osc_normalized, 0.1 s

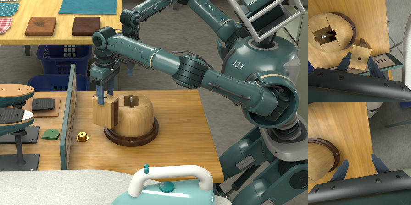R 475 -224 133, 1 0 -100, 1 -100 0, 69. L 562 113 199, 1 0 -100, 50 87 0, 49. Base. Camera 523 1572 1039, -7 -86 -51, -100 7 3

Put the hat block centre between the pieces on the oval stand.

[0.000, 0.000, 0.000, 0.000, 0.000, 0.000, -0.25, -0.070, -0.098, 0.075, 0.001, -0.002, -0.261, 0.29, 0.000, 0.000, 0.000]
